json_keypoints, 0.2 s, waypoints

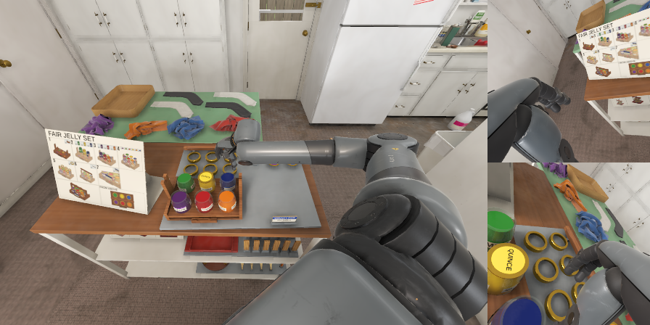R 585 -288 158, 1 0 -100, 99 11 1, 72, tips 16 2 124, 28 91 125, 6 91 124, -13 40 66. L 416 420 445, 0 0 -100, -100 0 0, 96, tips 17 13 122, 29 -106 123, 6 -107 125, -18 -107 121. Base. Head -35 46. Camera 116 -47 692, 57 -39 -72, -57 -82 0
{"right": {"points": [583.3, -288.3, 277.6, 539.1, -293.7, 157.0, 630.9, -283.2, 158.3], "thumb": [16.4, 2.3, 123.7], "index": [27.6, 91.1, 124.9], "middle": [5.6, 91.3, 124.4], "ring": [-13.1, 40.3, 66.3]}, "left": {"points": [415.8, 420.3, 564.8, 357.8, 420.3, 444.8, 473.8, 420.2, 444.8], "thumb": [16.8, 12.6, 122.0], "index": [29.1, -106.0, 123.5], "middle": [5.6, -106.9, 124.6], "ring": [-18.0, -107.0, 121.0]}, "base": [0.0, 0.0, 0.000], "head": [-0.606, 0.804]}

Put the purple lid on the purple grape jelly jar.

{"right": {"points": [579.3, -340.8, 277.7, 534.1, -347.2, 157.4, 625.9, -333.4, 158.0], "thumb": [16.5, 1.8, 123.8], "index": [28.0, 91.2, 124.9], "middle": [5.6, 91.5, 124.4], "ring": [-13.2, 40.3, 66.4]}, "left": {"points": [416.3, 420.8, 564.5, 358.2, 420.8, 444.5, 474.2, 420.7, 444.5]}, "base": [0.3, 0.0, 0.000], "head": [-0.605, 0.803]}
